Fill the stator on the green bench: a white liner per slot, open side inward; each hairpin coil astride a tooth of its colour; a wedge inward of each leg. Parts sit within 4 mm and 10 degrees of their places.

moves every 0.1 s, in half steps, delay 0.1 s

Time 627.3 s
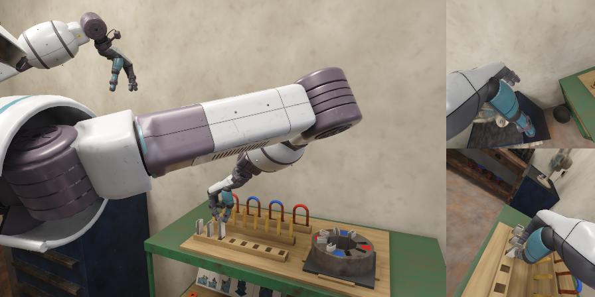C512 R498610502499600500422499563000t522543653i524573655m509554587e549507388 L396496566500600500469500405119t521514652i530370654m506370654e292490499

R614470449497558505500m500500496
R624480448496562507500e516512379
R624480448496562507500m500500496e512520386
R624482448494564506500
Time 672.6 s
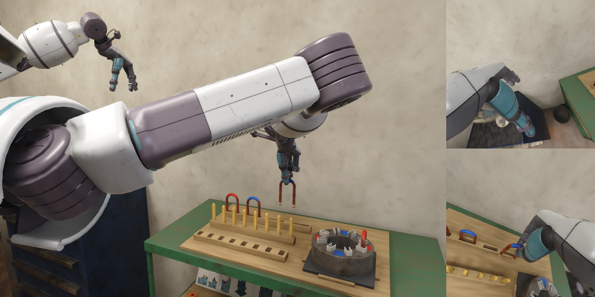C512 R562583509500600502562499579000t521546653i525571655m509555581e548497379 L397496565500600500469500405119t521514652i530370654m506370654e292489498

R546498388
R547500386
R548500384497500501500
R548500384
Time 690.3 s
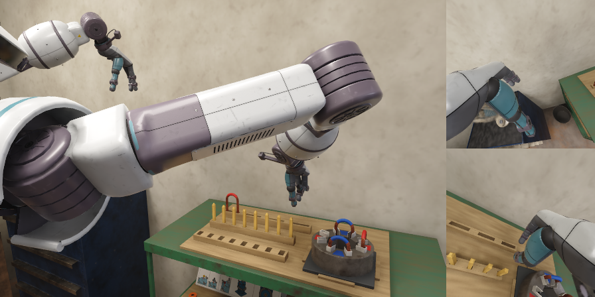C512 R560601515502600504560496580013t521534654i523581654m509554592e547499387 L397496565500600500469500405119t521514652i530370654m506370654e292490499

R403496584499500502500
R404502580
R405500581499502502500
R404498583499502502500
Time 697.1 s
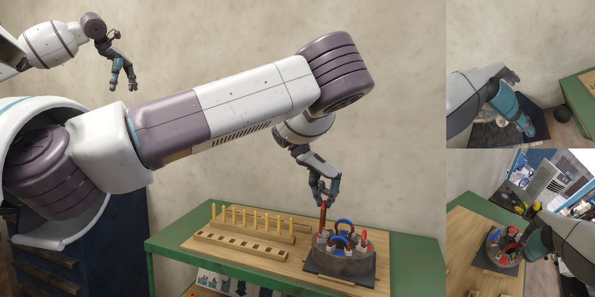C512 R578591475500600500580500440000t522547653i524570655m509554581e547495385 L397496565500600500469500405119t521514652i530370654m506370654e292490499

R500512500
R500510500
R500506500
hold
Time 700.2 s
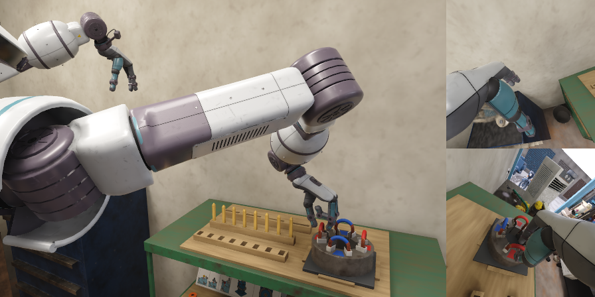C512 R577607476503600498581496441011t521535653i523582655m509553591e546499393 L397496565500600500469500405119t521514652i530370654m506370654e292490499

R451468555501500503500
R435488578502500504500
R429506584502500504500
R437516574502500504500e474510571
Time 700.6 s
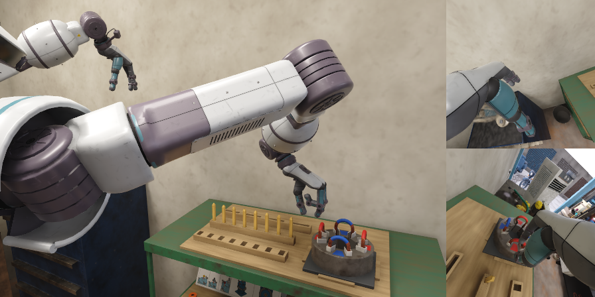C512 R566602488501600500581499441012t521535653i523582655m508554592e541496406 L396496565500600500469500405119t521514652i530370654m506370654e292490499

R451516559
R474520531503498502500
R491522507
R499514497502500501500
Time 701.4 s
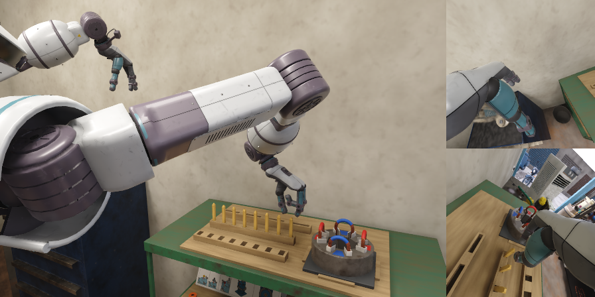C512 R557607499500600501581501441012t521535653i523582655m508554592e538499414 L397496565500600500469500405119t521514652i530370654m506370654e292490499

hold
hold
hold
R504520505t500503500i500496500
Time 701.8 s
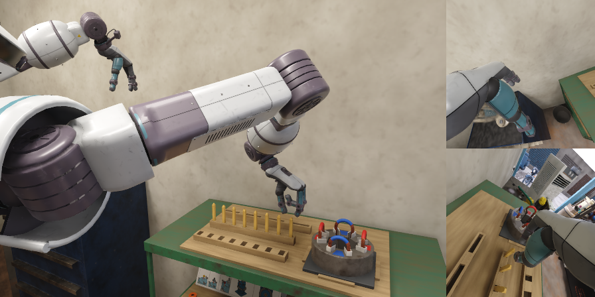C512 R557607499500600501581501441012t521535653i523582655m508554592e538499414 L396496565500600500469500405119t521514652i530370654m506370654e292490499

R508538507t500504500i501494500
R506542506t500504500
R502530504t500504500i501494500
R500514500t500504500i500495500
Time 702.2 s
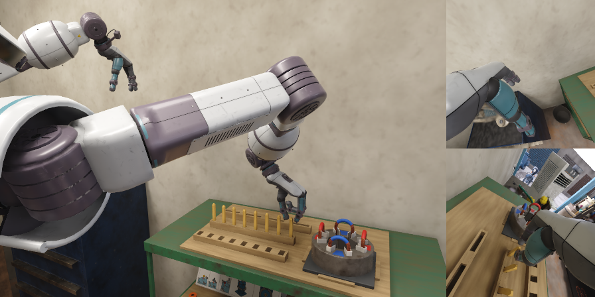C512 R558614500500600501581501441005t521539653i524575655m508554592e537503417 L397496566500600500469500405119t521514652i530370654m506370654e292490499

Rt500504500i500494500
Rt500504500i501494500
Rt500504500i501494500
Rt500501500i500497499
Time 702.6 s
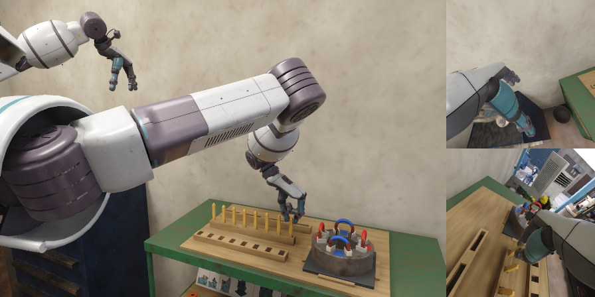C512 R558615500500600501581501441000t521543654i524570656m508554593e537503417 L396495565500600500469500405119t521514652i530370654m506370654e292490499

R501496503t501505498i501494497m500500498
R501476503t501509497i501492496m501500496
R501452498i502491497
R510428492499498497500t501509497m500500496
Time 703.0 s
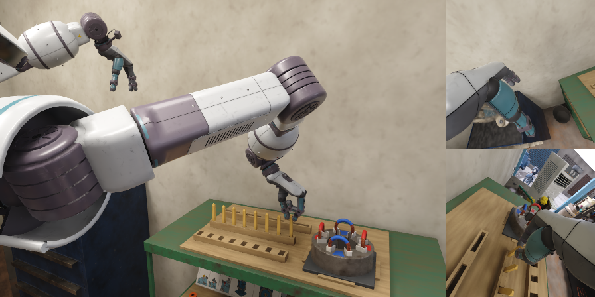C512 R558610500500600501581501441000t522543653i524569655m509554589e537500415 L397496566500600500469500405119t521514652i530370654m506370654e292490499

R522414483499494497500m500500496
R543410467498490499500i501491497m500500496e520466431
R565414453498484499500t501508498m500500496
R578422444498482499500
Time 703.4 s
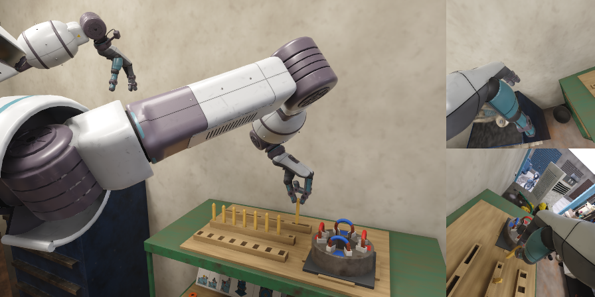C512 R567591493501600501585499448000t522544653i525569655m509554584e541493402 L396496566500600500469500405119t521514652i530370654m506370654e292490499

R585428439499480497500m500500496
R592456431499478497500
R598482426498476496500m500500497
R602498426498474496500m500501498
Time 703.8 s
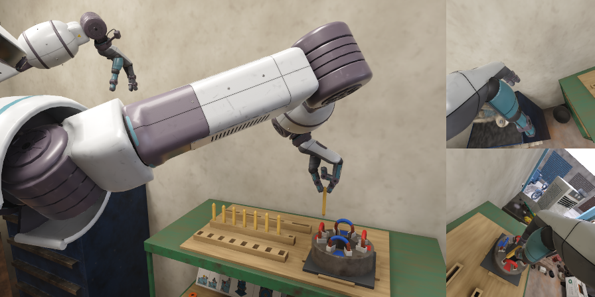C512 R587581479503600500593498463000t522544653i525569655m509554580e547493380 L396496565500600500469500405119t521514652i530370654m506370654e292490499

R599506428499476495500
R574530446500482496500
R545552467499488497500
R520550486e507528488
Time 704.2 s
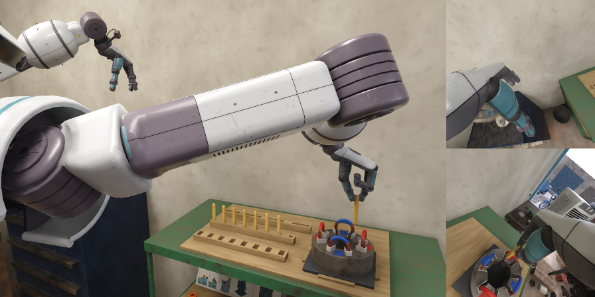C512 R603586467504600500597496477000t522544653i525569655m509555579e551501365 L397495565500600500469500405119t521514652i530370654m506370654e292490499

R504536498
R498518503
hold
hold
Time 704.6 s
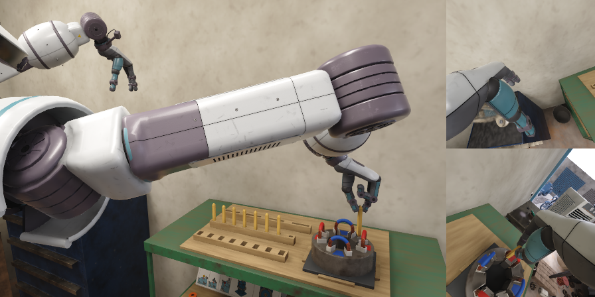C512 R603591467505600500597495477000t522544653i525569655m509555579e551503365 L396496566500600500469500405119t521514652i530370654m506370654e292490499

hold
hold
hold
hold
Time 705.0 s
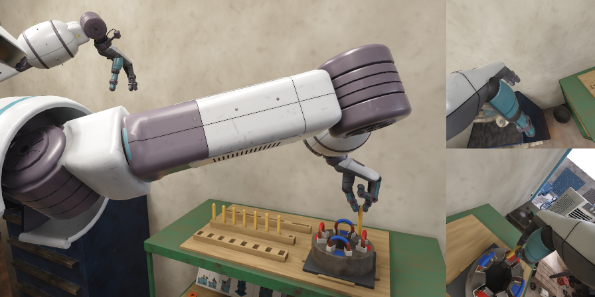C512 R604591466505600500597495477000t522544653i525569655m509555579e551503365 L397496565500600500469500405119t521514652i530370654m506370654e292490499

hold
R503506499
R507514500
R505522499499500497500
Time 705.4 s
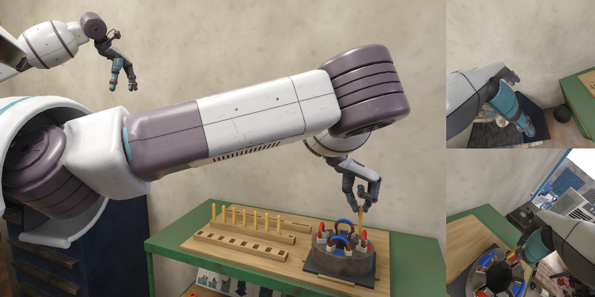C512 R604593467505600500597495477000t522544653i525569655m509555579e551503366 L396496565500600500469500405119t521514652i530370654m506370654e292490499

R500526500499500495500
R499532502
R502538501500500500500
R505546499501500505500
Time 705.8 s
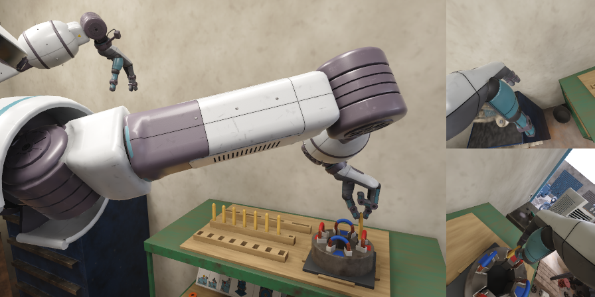C512 R605599467507600499597493477000t522544653i525569655m509555579e551504369 L396496565500600500469500405119t521514652i530370654m506370654e292490499

R505546499502500508500
R503534499500500507500
R502518501
hold
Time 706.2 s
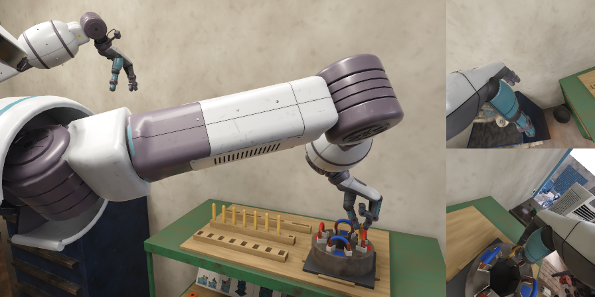C512 R605607467503600500597497477000t522544653i525569655m509555579e551506371 L397496565500600500469500405119t521514652i530370654m506370654e292490499

R498502499502500501500
hold
hold
hold
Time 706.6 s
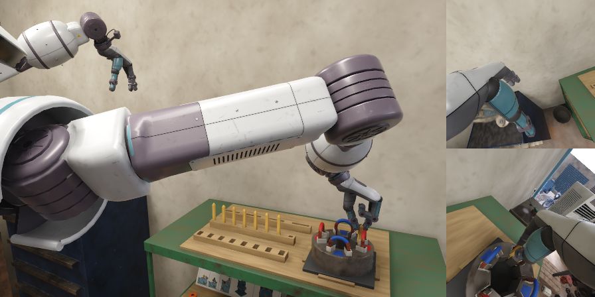C512 R605607467502600500597498477000t522544653i525569655m509555579e551506370 L396496565500600500469500405119t521514652i530370654m506370654e292490499

Rt501506498i501493498
R500504500t500502499i500498499
Rt500499500i500501500
hold
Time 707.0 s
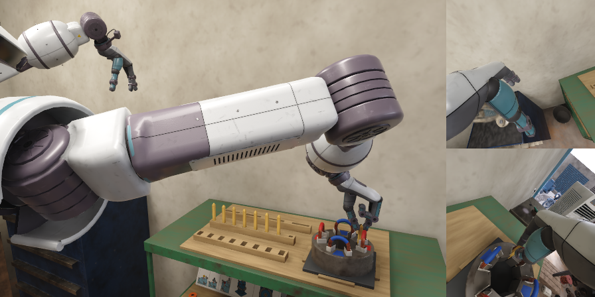C512 R605607467502600500597498477000t521543653i524570655m509555579e551506371 L396496565500600500469500405119t521514652i530370654m506370654e292490499

Rt500499500i500501500
Rt500499500i500501500
Rt500497500i499503500
Rt500493500i499509499m500500502
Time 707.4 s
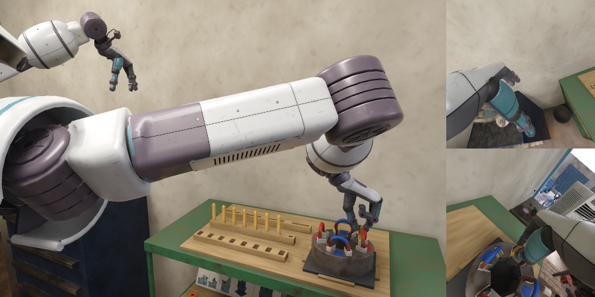C512 R605607467502600500597498477002t521541653i524572655m509555579e552506370 L396496565500600500469500405119t521514652i530370654m506370654e292490499

Rt500492500i499510499m500497505
R499494502t500495500i499508500m500499508
R496472502t500499500m500500505
R488454509500502500500m500500503
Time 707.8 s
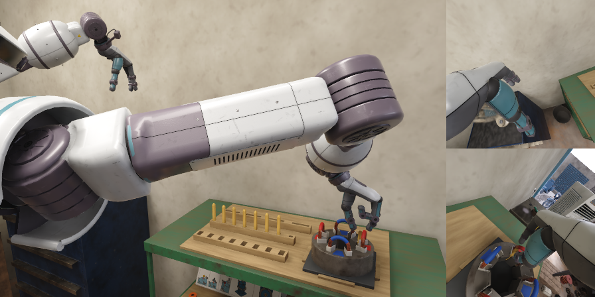C512 R605605467502600500597498477013t521534653i523582655m509554586e551506370 L397496565500600500469500405119t521514652i530370654m506370654e292490499

R452460530500510500500i500499500m500500503
R414476554500518500500i500499500
R393492571499520502500m500500503
R386504579499520502500m500500503
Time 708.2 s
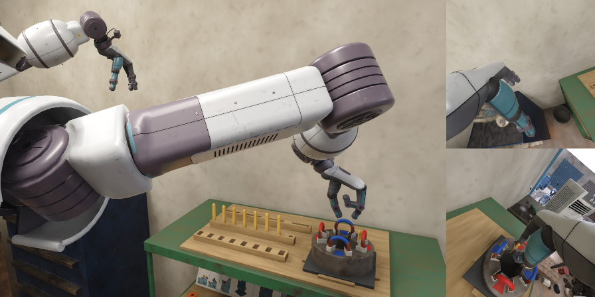C512 R586599478502600501594499465012t521535653i523582655m509554590e549499380 L396496565500600500469500405119t521514652i530370654m506370654e292490499

R386510579499522502500
R386512574501522503500m500501503e468490604
R385512571501522503500e464496604
R389514569501522503500e459500604
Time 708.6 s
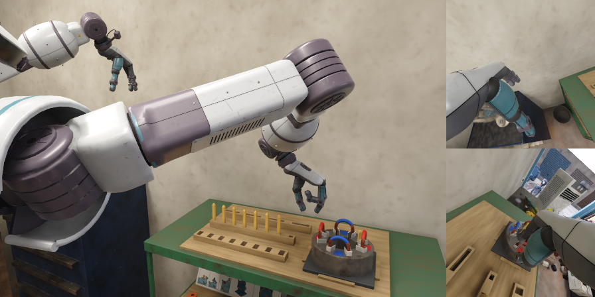C512 R565601493501600501587499451012t521535653i523581655m509554592e542496403 L397496565500600500469500405119t521514652i530370654m506370654e292490499

R399516563501520503500
R416518555499516502500
R450524533499508502500
R480526514501504503500
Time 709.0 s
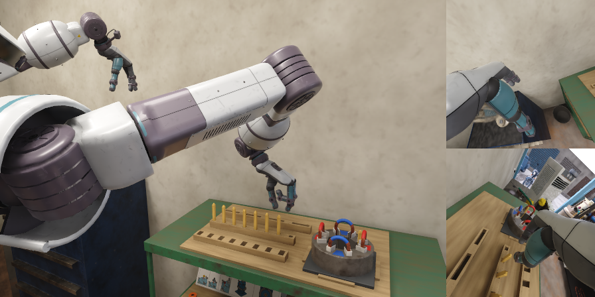C512 R547605504501600501581500442012t521535653i523581655m509555593e534497420 L396496566500600500469500405119t521514652i530370654m506370654e292489498

R498518499
hold
hold
hold
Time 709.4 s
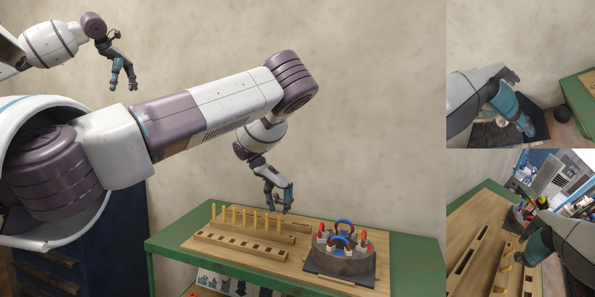C512 R547607504500600501581501441012t521535653i523581655m509555593e534498420 L397495565500600500469500405119t521514652i530370654m506370654e292489498

hold
hold
R504520505i500498500
R505540508498498499500t500504500i500495500
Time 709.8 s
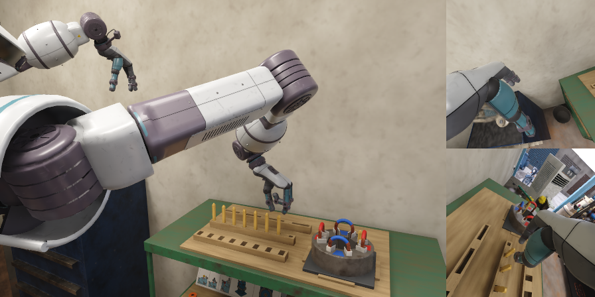C512 R547608505500600501581501441012t521535653i523581655m509555593e534499421 L396496565500600500469500405119t521514652i530370654m506370654e292489498

R503542507
R501528505i501495500
R501514503t500503500i501495500
Rt500503500i501495500
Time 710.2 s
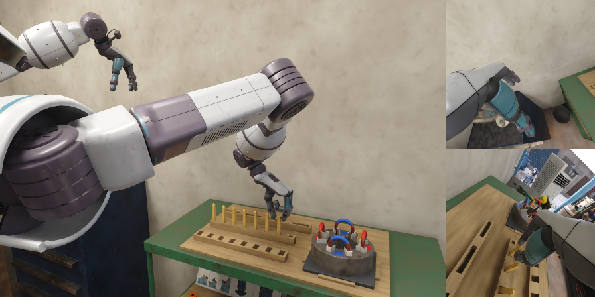C512 R547615506500600500581500442005t521539653i524575655m509555593e533502424 L397496566500600500469500405119t521514652i530370654m506370654e292489499

Rt500503500i500495500
Rt500503500i500495500
R501500498t500503500i501495500
R500496500t500501500i500497500
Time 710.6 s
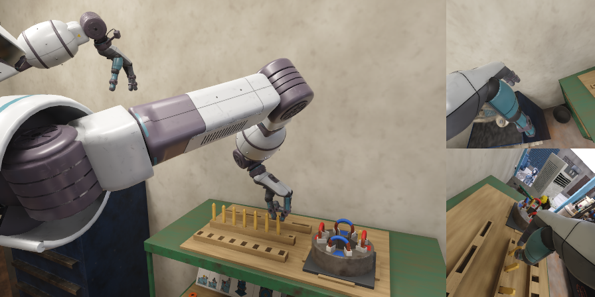C512 R547615505501600501581500442000t521542653i524570655m509555593e533502424 L396496565500600500469500405119t521514652i530370654m506370654e292489498

R502474501t500502499i500497498m500500499
R503450499500498500500t501506498i501493497m500500496
R510430494502486501500t501509497i502491496
R523424486500472500500i501492498m500500496e523464437
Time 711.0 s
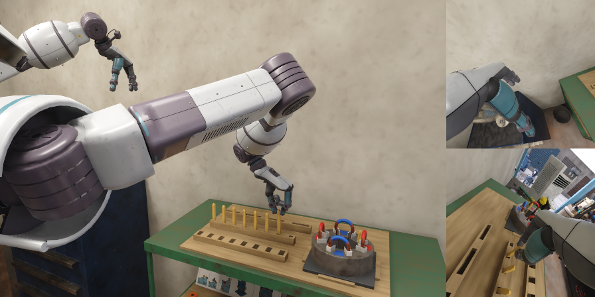C512 R548606505500600501584500445000t522542653i525568654m509555590e534497420 L396496566500600500469500405119t521514652i530370654m506370654e292489498

R540434475500450500500m500500496
R556452468502432501500m500500496
R563464465503426499500m500500496
R563464465504424498500m500500496
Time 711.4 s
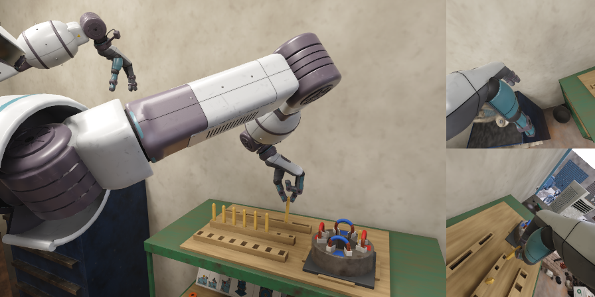C512 R559594499500600502599500487000t521543652i524569655m509555585e543492397 L396496565500600500469500405119t521514652i530370654m506370654e292489498

R560464466504422498500
R560462466503422499500i501491497m500500496
R561464464503424499500
R560466466504428498500e522570369
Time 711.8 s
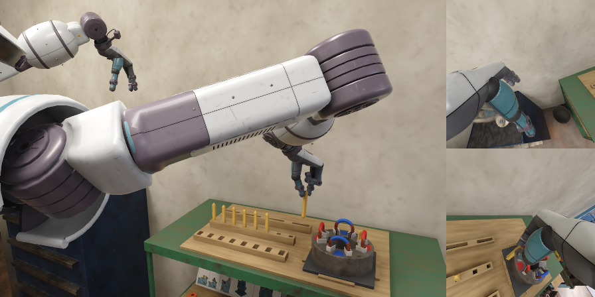C512 R572585492500600503590499544000t521543652i524569655m509555580e550499367 L396496565500600500469500405119t521514652i530370654m506370654e292489498

R556474468504432498500m500501498
R552482471504438498500
R549486476504442498500e501546436
R544494477503446499500
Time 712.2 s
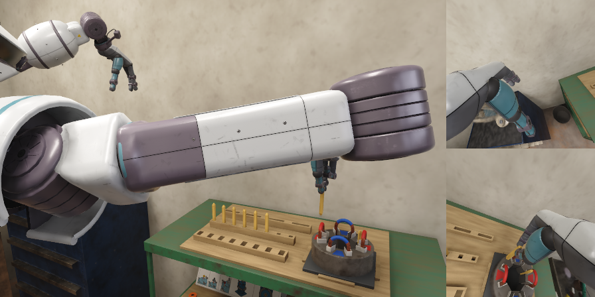C512 R583581486501600505560495580000t521543652i524569655m509556579e552511349 L397495565500600500469500405119t521514652i530370654m506370654e292490499

R543496479503448499500
R540508480503452499500
R534536483501462498500
R524554487501474498500
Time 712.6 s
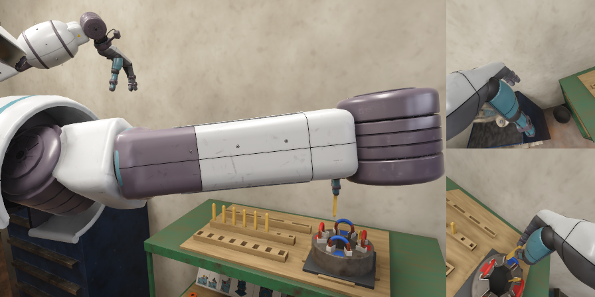C512 R591584481500600507529494596000t521543652i524569655m509556579e552516345 L396496565500600500469500405119t521514652i530370654m506370654e292490499

R511548493501486498500
R501530498
hold
hold
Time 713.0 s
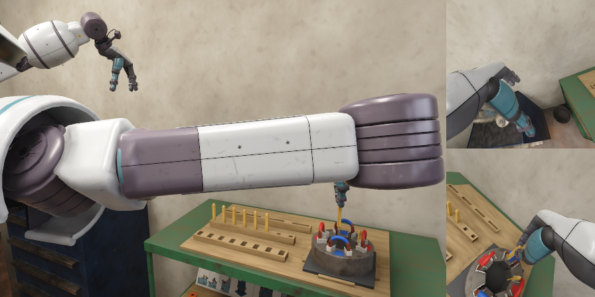C512 R593591481501600507523493597000t521543652i524569655m509556579e552518346 L397496565500600500469500405119t521514652i530370654m506370654e292490499

R500500500
hold
hold
hold
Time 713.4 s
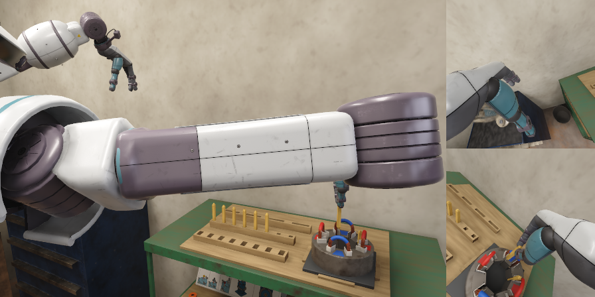C512 R593591481501600507523493597000t521543652i524569655m509556579e552518346 L396496565500600500469500405119t521514652i530370654m506370654e292490499

R501506503504500500500
R501512505511502502500
R501522503512502500500
R500526500508500498500
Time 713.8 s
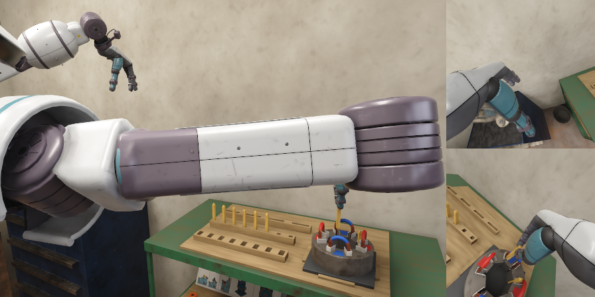C512 R593593482501599513524488596000t521543652i524569655m509556579e552520344 L396496565500600500469500405119t521514652i530370654m506370654e292490499

R500534500
R499538502499500502500
R499544506495500501500
R500548507490500501500
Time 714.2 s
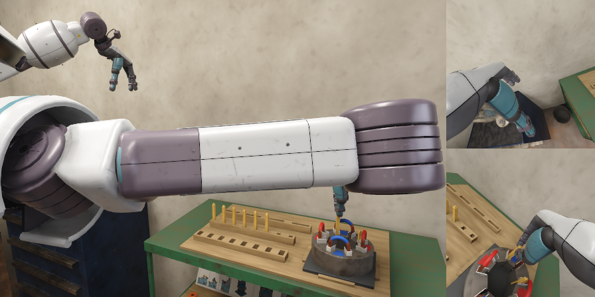C512 R593602482500599512524488596000t521543652i524569655m509556579e553519347 L397496565500600500469500405119t521514652i530370654m506370654e292490499

R500536504
R499518502
R501506498498500499500
hold
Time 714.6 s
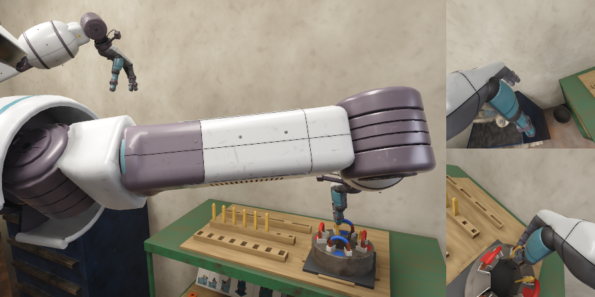C512 R593607483500600509524491597000t521543652i524569655m509556579e553517352 L396496565500600500469500405119t521514652i530370654m506370654e292490499

hold
hold
hold
hold
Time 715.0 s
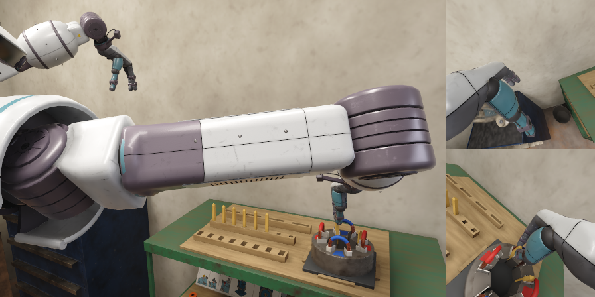C512 R593607483500600509524492597000t521543652i524569655m509556579e553517352 L396496565500600500469500405119t521514652i530370654m506370654e292490499

R500502500t501503499i501496498
Rt500499500i500499500
Ri500501500
R500502500i500501500
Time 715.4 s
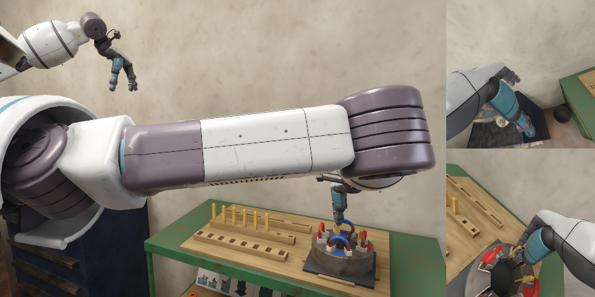C512 R593607482500600508524492597001t521541652i524570655m509556579e553517352 L396496565500600500469500405119t521514652i530370654m506370654e292490499

Rt500499500i500501500
Ri500501500
Rt500495500i499505500m500500501
Rt500491500i498513499m500500502
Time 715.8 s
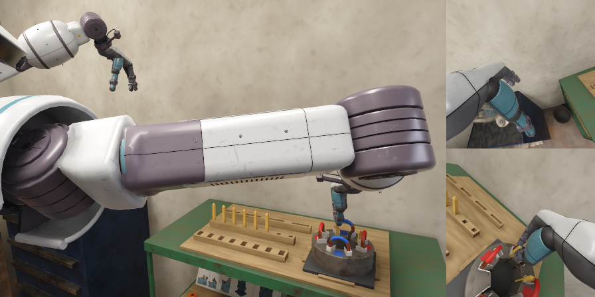C512 R593607482500600508524492597003t521540652i524571655m509556579e553517352 L396496565500600500469500405119t521514652i530370654m506370654e292490499

Ri498511500m500499509
R499494502t500496501i499507500m500499506
R499476502500498500500t500500501i500501500m500499509
R490460506500494500500t500502501m500500506
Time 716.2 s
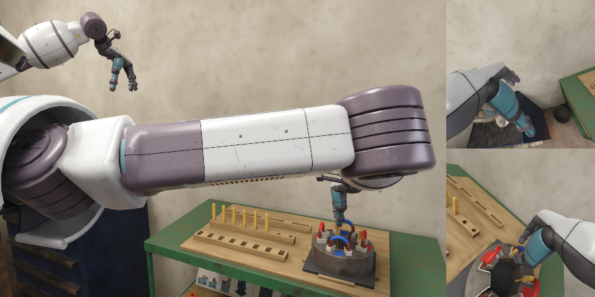C512 R593605483500600508523492597015t521533653i523582655m509554587e553517351 L397496565500600500469500405119t521514652i530370654m506370654e292490499

R458462524498474499500t500502500m500500506
R421476544497452498500
R400494559495438497500
R392508564495432497500
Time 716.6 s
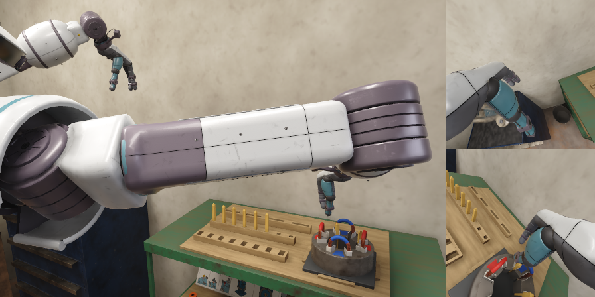C512 R579599490501600507493493600013t521534653i523582655m509554592e553514358 L396495565500600500469500405119t521514652i530370654m506370654e292490499

R389512565497430498500
R390512563496432500500
R390512560495432501500
R393512559495434501500
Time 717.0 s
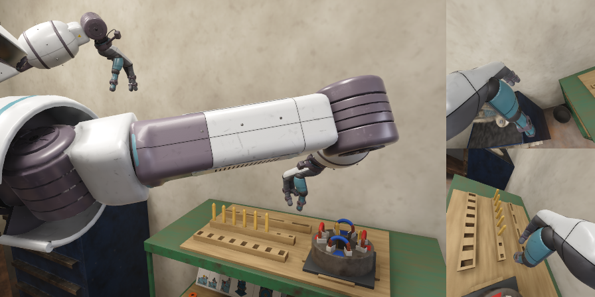C512 R552602505500600503439498580013t521535653i523582655m509554592e552513378 L397495565500600500469500405119t521514652i530370654m506370654e292490499

R405514555497442501500
R422516545497452501500
R455522525497472501500
R484522507499490502500
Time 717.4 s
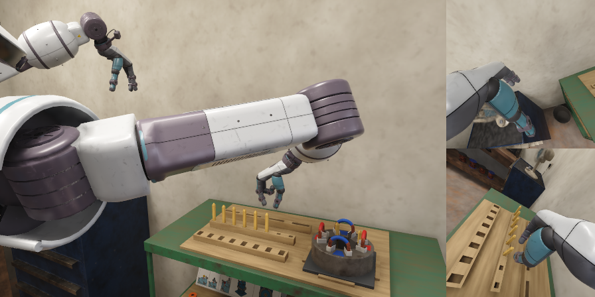C512 R538605513500600501419499559013t521535653i523582655m509554592e548514396 L396496566500600500469500405119t521514652i530370654m506370654e292490499

R499516497
hold
hold
hold
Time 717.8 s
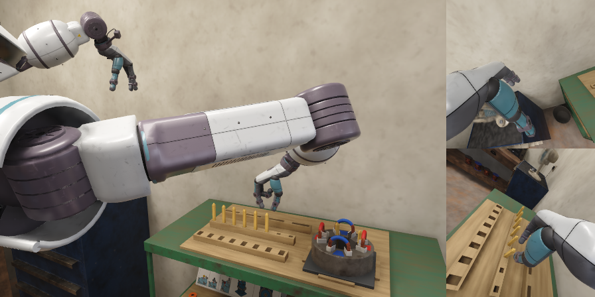C512 R538607513499600501419499559013t521535653i523582655m509554592e548515396 L397495565500600500469500405119t521514652i530370654m506370654e292490499

hold
hold
R498520496t500502500i500499500
R496538495t500505500i500496500
